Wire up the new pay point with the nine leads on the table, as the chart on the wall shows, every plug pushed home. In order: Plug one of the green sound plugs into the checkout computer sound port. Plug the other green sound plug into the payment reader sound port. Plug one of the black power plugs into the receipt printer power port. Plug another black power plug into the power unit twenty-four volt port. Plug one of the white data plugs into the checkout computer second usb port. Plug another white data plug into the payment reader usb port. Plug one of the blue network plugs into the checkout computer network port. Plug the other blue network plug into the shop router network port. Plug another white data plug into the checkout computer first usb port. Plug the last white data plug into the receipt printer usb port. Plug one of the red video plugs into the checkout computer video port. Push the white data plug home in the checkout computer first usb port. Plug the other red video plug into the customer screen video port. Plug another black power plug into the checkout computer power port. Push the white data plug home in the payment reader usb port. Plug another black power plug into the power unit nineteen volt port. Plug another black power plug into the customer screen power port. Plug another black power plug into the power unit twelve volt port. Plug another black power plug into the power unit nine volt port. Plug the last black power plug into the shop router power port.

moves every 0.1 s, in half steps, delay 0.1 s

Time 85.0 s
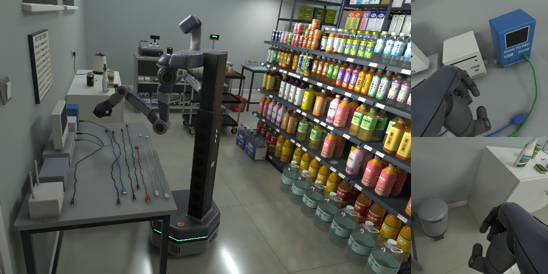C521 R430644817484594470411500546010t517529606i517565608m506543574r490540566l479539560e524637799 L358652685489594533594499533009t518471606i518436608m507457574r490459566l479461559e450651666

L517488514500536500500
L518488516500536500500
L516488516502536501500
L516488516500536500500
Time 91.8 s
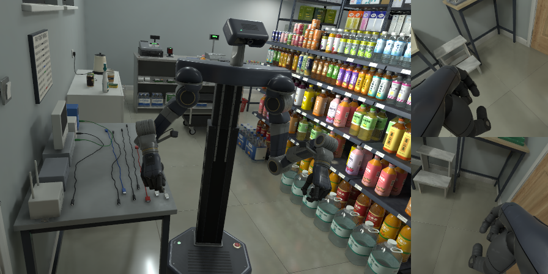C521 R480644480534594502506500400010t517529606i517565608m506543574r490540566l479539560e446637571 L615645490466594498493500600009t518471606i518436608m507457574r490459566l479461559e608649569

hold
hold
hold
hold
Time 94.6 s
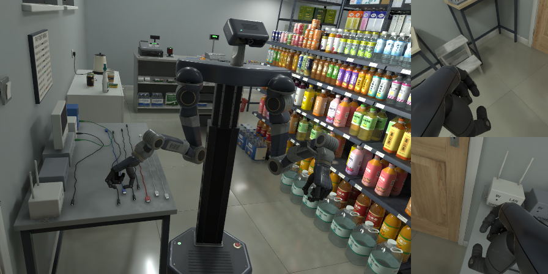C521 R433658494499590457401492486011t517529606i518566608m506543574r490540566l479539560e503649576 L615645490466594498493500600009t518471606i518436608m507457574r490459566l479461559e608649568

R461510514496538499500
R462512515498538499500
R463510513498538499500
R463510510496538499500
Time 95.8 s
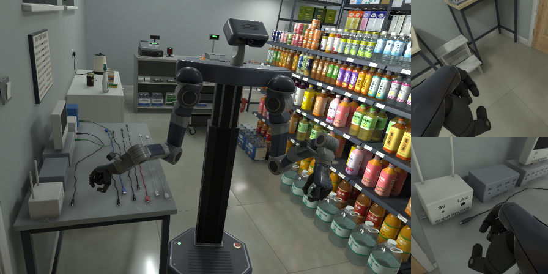C521 R407665501466587465423495564011t517529606i518566608m506543574r490540566l479539560e472649571 L615645490466594498493500600009t518471606i518436608m507457574r490459566l479461559e608649568

R465514511496534499500e456488476
R466514510496536499500
R465516511498536499500
R463516510498536499500
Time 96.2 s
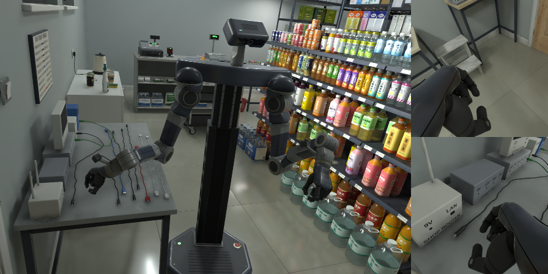C521 R398669504458587474443497582011t517529606i518566608m506543574r490540566l479539560e463646565 L615645490466594498493500600009t518471606i518436608m507457574r490459566l479461559e608649568

R464516509496536499500
R465514511496536499500
R467512511498532499500
R481506506498520499500
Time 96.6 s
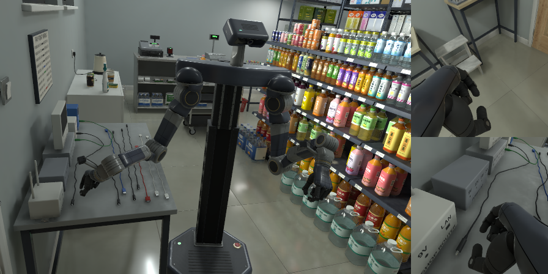C521 R390672506453587484467499594011t517529606i518566608m506543574r490540566l479539560e456642558 L615645490466594498493500600009t518471606i518436608m507457574r490459566l479461559e608649568

hold
hold
hold
R500500503
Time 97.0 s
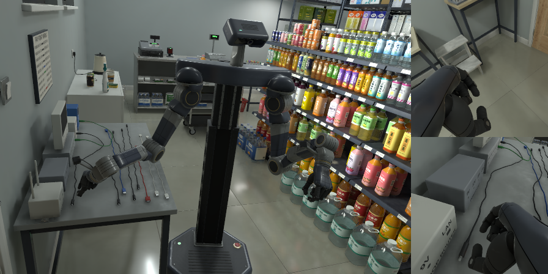C521 R389672506452587485470500595011t517529606i518566608m506543574r490540566l479539560e455641557 L615645490466594498493500600009t518471606i518436608m507457574r490459566l479461559e608649568

R496502502
R479512495
R463522490
R457528488500498500500
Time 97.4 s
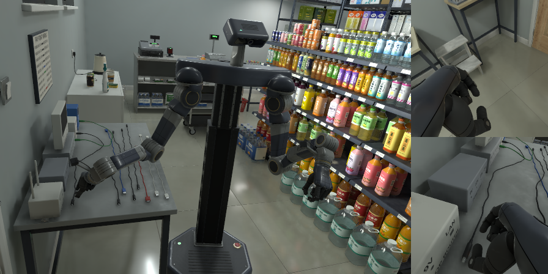C521 R385675505452587485470500595011t517529606i518566608m506543574r490540566l479539560e453640555 L615645490466594498493500600009t518471606i518436608m507457574r490459566l479461559e608649568

R463530490
R476528495e485486489
R490528497e492492494
R497526500
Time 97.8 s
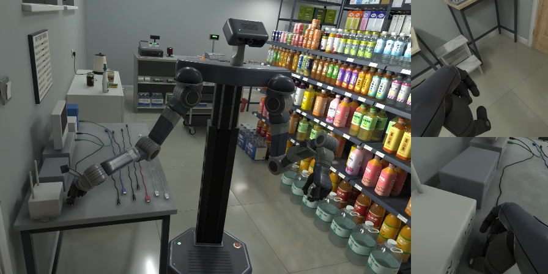C521 R379682503453587485469500595011t517529606i518566608m506543574r490540566l479539560e450637552 L615645490466594498493500600009t518471606i518436608m507457574r490459566l479461559e608649568

R503520502
R513510507
R523508509
R529506508m500500502
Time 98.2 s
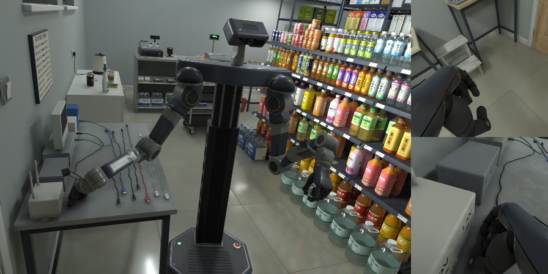C521 R381684504452586484469500595011t518529606i518566607m506543574r490540566l479539560e452638553 L615645490466594498493500600009t518471606i518436608m507457574r490459566l479461559e608649568

R529506511
R531506512
R528502513
R517490507t498499501
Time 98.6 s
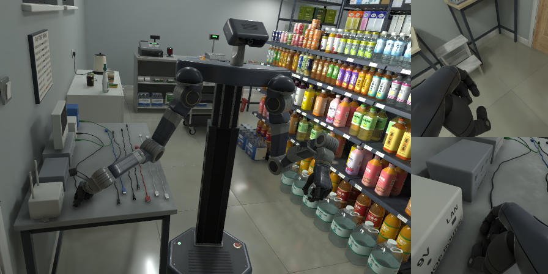C521 R387684506452587484469500595011t518529606i518566607m506544575r490540566l479539560e456641556 L615645490466594498493500600009t518471606i518436608m507457574r490459566l479461559e608649568

R503474502i499500501
R499456502
R505450504t501500500
R505466504
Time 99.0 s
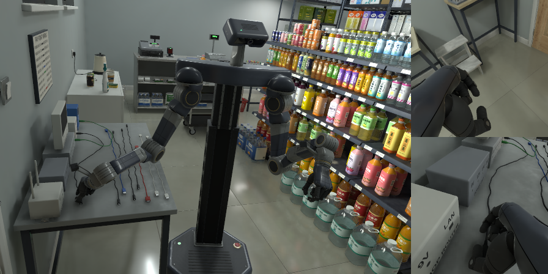C521 R387677506453587484469500595012t517528607i517566608m506544575r490540566l479539560e455641557 L615645490466594498493500600009t518471606i518436608m507457574r490459566l479461559e608649568

hold
hold
hold
R521486505500496500500e505504514
R540476509500490500500e515512523
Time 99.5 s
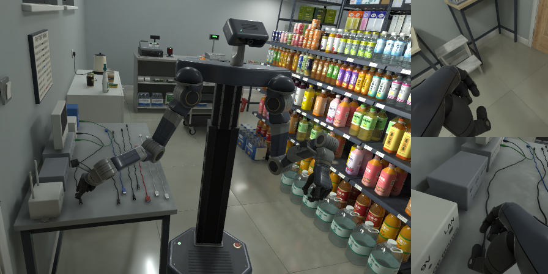C521 R388675506453587485469500595012t518528607i517566608m506544575r490540566l479539560e456641558 L615645490466594498493500600009t518471606i518436608m507457574r490459566l479461559e608649568

R544476507502482501500
R540480499503474502500
R539482494503468502500
R537484492503466500500
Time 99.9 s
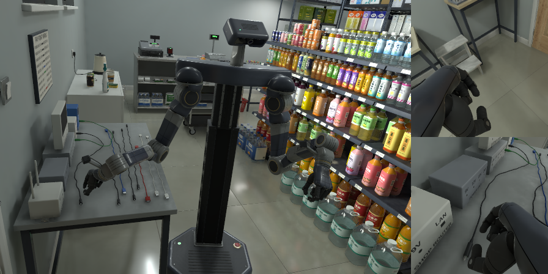C521 R397670506455587478454498589012t518528607i517566608m506544575r490540566l479539560e462645564 L615645490466594498493500600009t518471606i518436608m507457574r490459566l479461559e608649568

R535484493503464500500
R536484491502464501500
R536484491503464502500
R536486491504466501500
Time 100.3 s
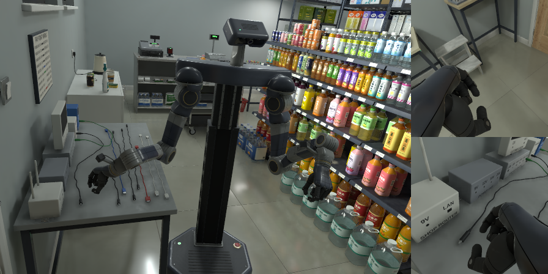C521 R405667504462587469432496573012t518528607i517566608m506544575r490540566l479539560e471648570 L615645490466594498493500600009t518471606i518436608m507457574r490459566l479461559e608649568

R536488491503468500500
R536488491502468501500
R539488491502466501500
R537488492502466501500
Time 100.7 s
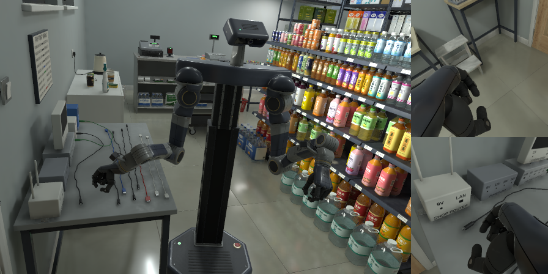C521 R414664501471588462415494553012t518528607i517566608m506544575r490540566l479539560e482650574 L615645490466594498493500600009t518471606i518436608m507457574r490459566l479461559e608649568

R536488491502466501500
R536488491504466501500
R534488490504464501500
R534488490502464501500
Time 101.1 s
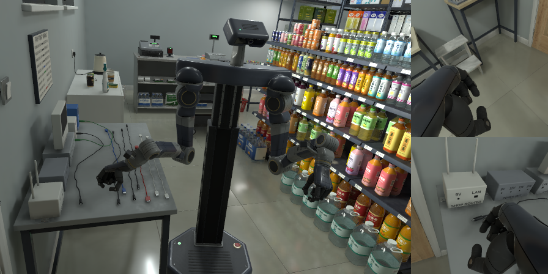C521 R422662499481589459405493529012t518528607i517566608m506544575r490540566l479539560e494650576 L615645490466594498493500600009t518471606i518436608m507457574r490459566l479461559e608649568

R536488491502464501500
R537488490503464500500e544494500
R537488490503462500500e537494500
R534488490502462501500e526496501
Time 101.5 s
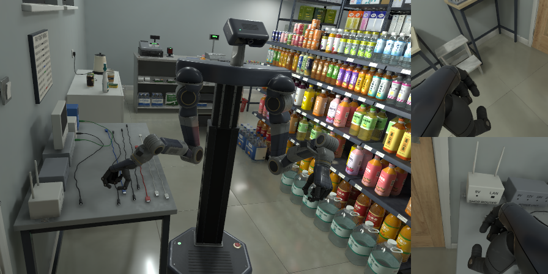C521 R431659496493590457400492501012t518528607i517566608m506544575r490540566l479539560e503649576 L615645490466594498493500600009t518471606i518436608m507457574r490459566l479461559e608649568

R535488489503462502500e518498503
R535488489504462501500
R535488489503462500500
R535488489503462500500
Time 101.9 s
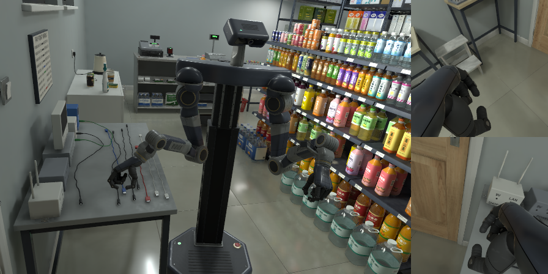C521 R439657493504591459404492472012t518528607i517566608m506544575r490540566l479539560e505649577 L615645490466594498493500600009t518471606i518436608m507457574r490459566l479461559e608649568

R536490491503462500500
R535490489503462500500
R535488489503462500500
R535488489504462501500
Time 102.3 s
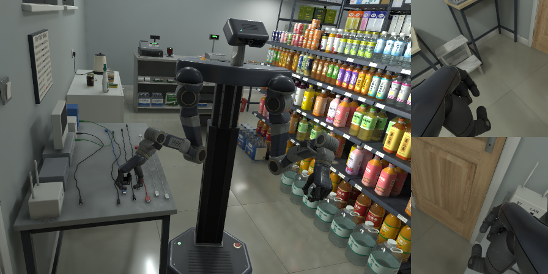C521 R448654490515592464416493446012t518528607i517566608m506544575r490540566l479539560e502650577 L615645490466594498493500600009t518471606i518436608m507457574r490459566l479461559e608649568

R535488489504464501500
R535488489503466500500
R537488490503466500500
R538490488503466500500
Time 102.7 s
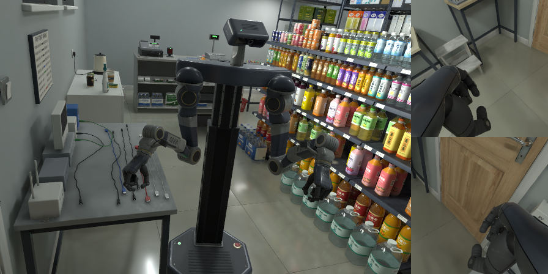C521 R456652488524593472434494425012t518528607i517566608m506544575r490540566l479539560e495650576 L615645490466594498493500600009t518471606i518436608m507457574r490459566l479461559e608649568

R537490487503466500500
R535488489503466500500
R537486490502466501500
R538486488503466500500
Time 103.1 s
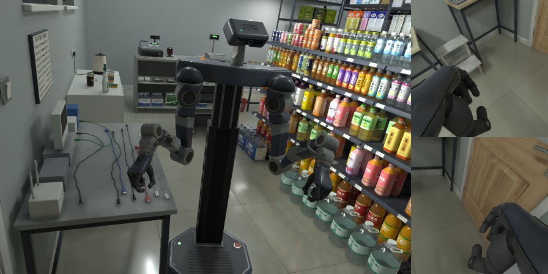C521 R464649485529594481455496411012t518528607i517566608m506544575r490540566l479539560e485651574 L615645490466594498493500600009t518471606i518436608m507457574r490459566l479461559e608649568

R537488487503466500500
R537488487503466500500e439490486
R537486487503464500500
R535486489503464500500
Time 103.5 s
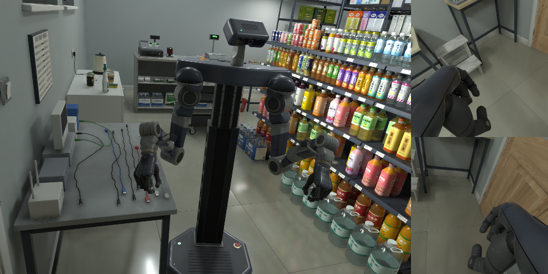C521 R473647482533594492480498402012t518528607i517566608m506544575r490540566l479539560e472648570 L615645490466594498493500600009t518471606i518436608m507457574r490459566l479461559e608649568

R538486488503464500500
R535488489503468500500
R522492494500480500500
hold
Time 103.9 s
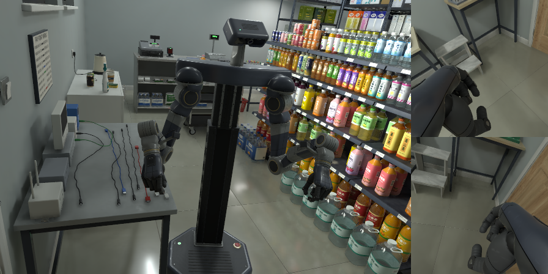C521 R480645480533594502506501400012t518528607i517566608m506544575r490540566l479539560e462645564 L615645490466594498493500600009t518471606i518436608m507457574r490459566l479461559e608649569

hold
hold
B498498497
B493493487
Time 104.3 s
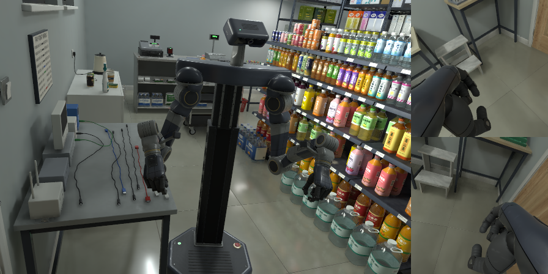C521 R481644480533594502507500400012t518528607i517566608m506544575r490540566l479539560e462645565 L615645490466594498493500600009t518471606i518436608m507457574r490459566l479461559e607649569

B486486472
B479479458
B473473447
B468469439
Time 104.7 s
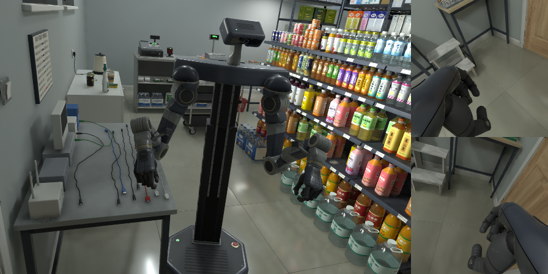C521 R463644493533594499497500400012t518528607i517566608m506544575r490540566l479539560e451645583 L597645489466594501503500600009t518471606i518436608m507457574r490459566l479461559e595649569

B465466432
B463465428
B462465428
B464466431
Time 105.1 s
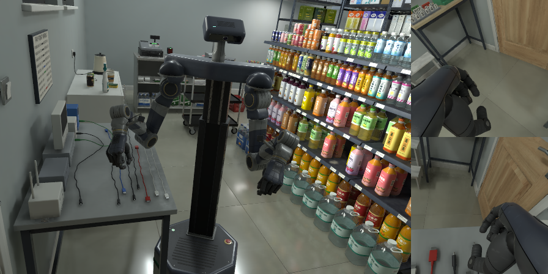C521 R427644527533594492476500403012t518528607i517566608m506544575r490540566l479539560e434645618 L558645496467594508524500597009t518471606i518436608m507457574r490459566l479461559e573649574

B468469437
B472474446
B478479458
B486485471
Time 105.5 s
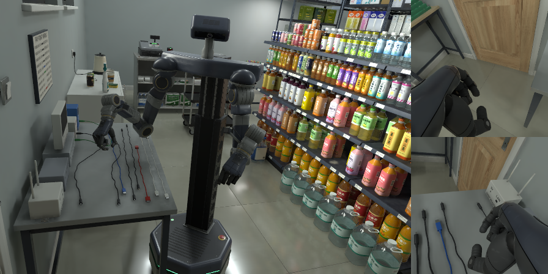C521 R403644562531594486459500409012t518528607i517566608m506544575r490540566l479539560e427645647 L526645508470594514541500591009t518471606i518436608m507457574r490459566l479461559e556649580

B493492485
hold
hold
R503498500
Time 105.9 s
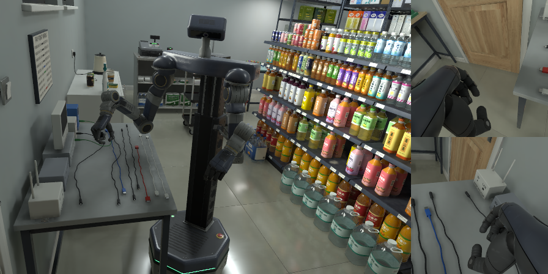C521 R399644569530594485455500411012t518528607i517566608m506544575r490540566l479539560e426645652 L520645510470594515545500590009t518471606i518436608m507457574r490459566l479461559e554649582

hold
hold
hold
hold
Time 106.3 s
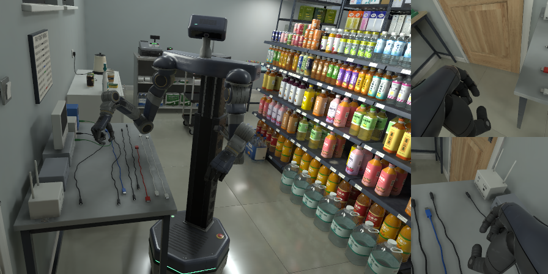C521 R400644569530594485455500411012t518528607i517566608m506544575r490540566l479539560e426645652 L520645510470594515545500590009t518471606i518436608m507457574r490459566l479461559e554649582

hold
R496518465500514500500
R490538429500530500500
R488548415498536499500
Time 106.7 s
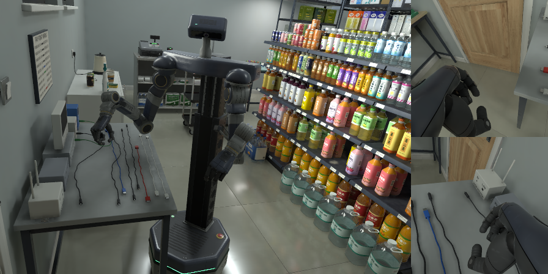C521 R399647564529594483449500414012t518528607i517566608m506544575r490540566l479539560e426646649 L520645510470594515544500590009t518471606i518436608m507457574r490459566l479461559e554649582

R487546412497536500500
R487544412497536500500
R486544413497536500500
R486544413497536500500e471484452
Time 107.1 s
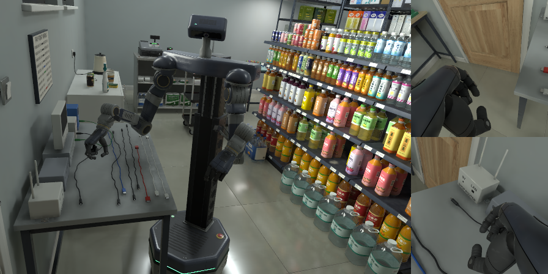C521 R395657544524594475428500430012t518528607i517566608m506544575r490540566l479539560e423644641 L520645510470594515544500590009t518471606i518436608m507457574r490459566l479461559e554649582

R487544412497536500500e469480443
R489544413497536500500e475478435
R488546415497536500500
R488548415499536502500
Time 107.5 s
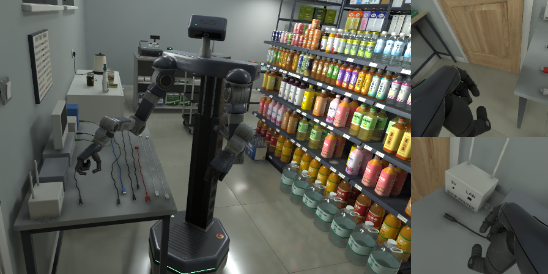C521 R392667525518594469413501452012t518528607i517566608m506544575r490540566l479539560e417640627 L520645510470594515544500590009t518471606i518436608m507457574r490459566l479461559e554649582

R490546421499534502500
R493526451497522500500
hold
hold
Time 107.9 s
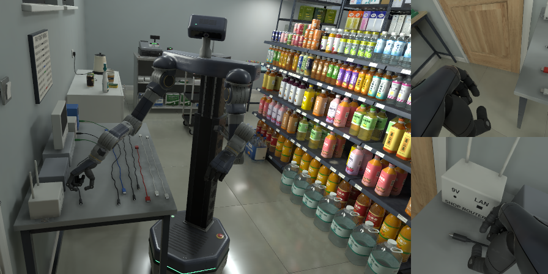C521 R389675511511593466405500469012t518528607i517566608m506544575r490540566l479539560e417635616 L520645510470594515544500590009t518471606i518436608m507457574r490459566l479461559e554649582

hold
hold
hold
R500500500
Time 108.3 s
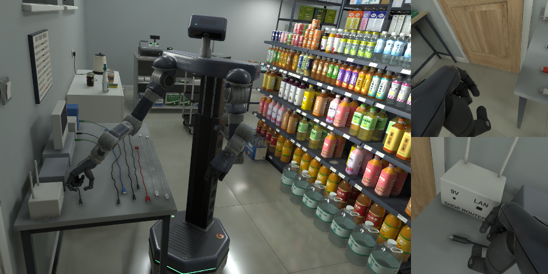C521 R389675511511593466405500469012t518528607i517566608m506544575r490540566l479539560e417635616 L520645510470594515544500590009t518471606i518436608m507457574r490459566l479461559e554649582

R500500500
hold
hold
R504518484500490500500
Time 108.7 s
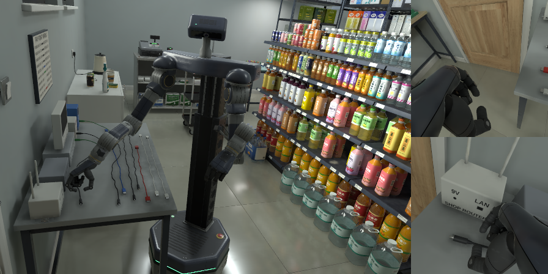C521 R389675511511593466405500469012t518528607i517566608m506544575r490540566l479539560e417635616 L520645510470594515544500590009t518471606i518436608m507457574r490459566l479461559e554649582

R509536467500482500500
R508540471500484500500
R505536486500490500500
R502528497
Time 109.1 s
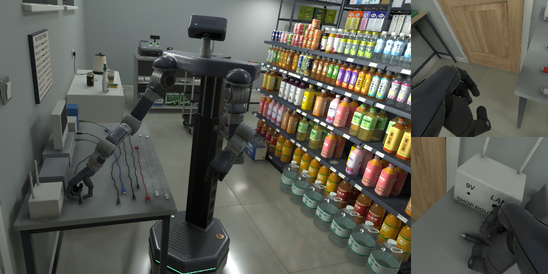C521 R391684506515594468409500459012t518528607i517566608m506544575r490540566l479539560e417633612 L520645510470594515544500590009t518471606i518436608m507457574r490459566l479461559e554649582

R500520500
R500518503500500500500
Rt500505500i501495500
hold
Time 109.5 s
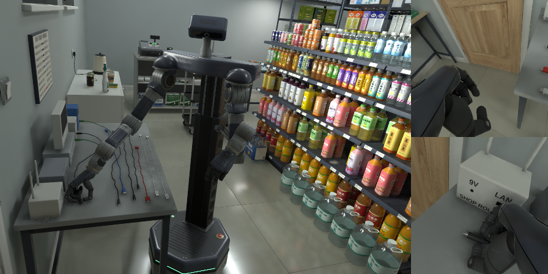C521 R391685505515593467409499458011t518529606i518565607m506544575r490540566l479539560e417633612 L521645511470594515544500590009t518471606i518436608m507457574r490459566l479461559e554649582

Rt499504501
Rt499502501i500496501
hold
Rt499502501i500496501
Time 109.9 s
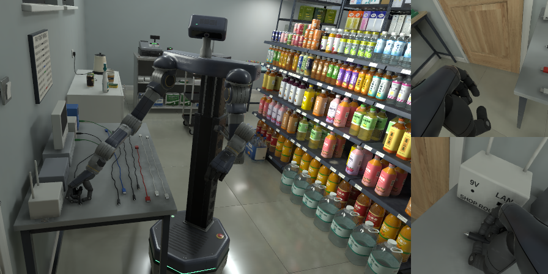C521 R391685505515593467409499458004t518533605i519559607m506544575r490540566l479539560e417633612 L521645510470594515545500590009t518471606i518436608m507457574r490459566l479461559e554649582

Rt499503501i500496501
Rt499502501i500496501
Rt500505498i501495498m500500498r500500499l500500499
Rt501512494i503489493m500500497r500500497l500500497
Rt502518490i504484489m500500497
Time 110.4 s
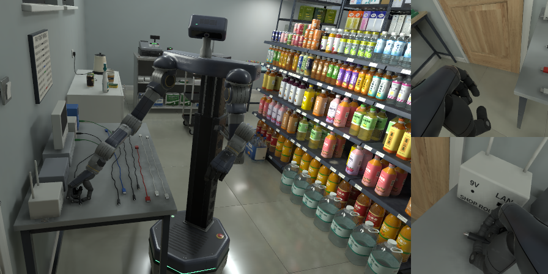C521 R391685505515593467409499458001t519534605i519556607m506544574r490540566l479539559e417633611 L521645510470594515544500590009t518471606i518436608m507457574r490459566l479461559e554649582

Rt501517491i501485490m500500497r500500497
R500508507t502518491i498484490m500500497r500500497l501501498
R498502506m500500497l501501498
R498488506m500500497r500500497l501501498
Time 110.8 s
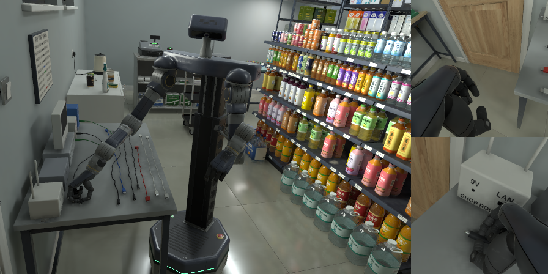C521 R391685505515593467409500458000t519536605i519556606m506544570r490540562l479540556e417633612 L521645510470594515544500590009t518471606i518436608m507457574r490459566l479461559e554649582

R498470506m500500497r500500497l500500498e489494502
R500452503t501516491i503485491m500500497l500500498
R502440501t501512494i502489494m500500497r500501497l500500498
R500450503t500507497i501493497m500500497l500501498
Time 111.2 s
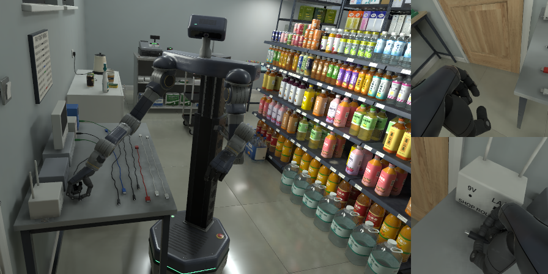C521 R391678505515593467409500459000t518536605i519556607m506544566r490540559l479540553e415632612 L520645510470594515545500590009t518471606i518436608m507457574r490459566l479461559e554649582

R500476503i500492496l500501498
R502494501t501508496m500501498r499501499
Rt502508496l500501499
hold
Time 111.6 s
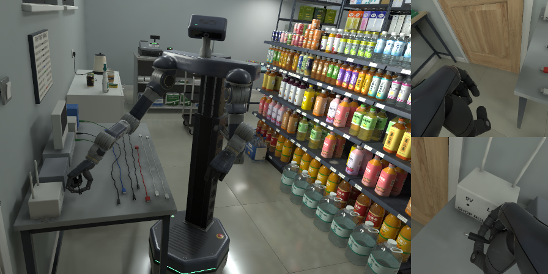C521 R391673505515593467409500459000t517535606i519556607m506544563r490541556l478541551e415632612 L520645510470594515544500590009t518471606i518436608m507457574r490459566l479461559e554649582

Rr500502499
hold
R500498503
hold
R500498503
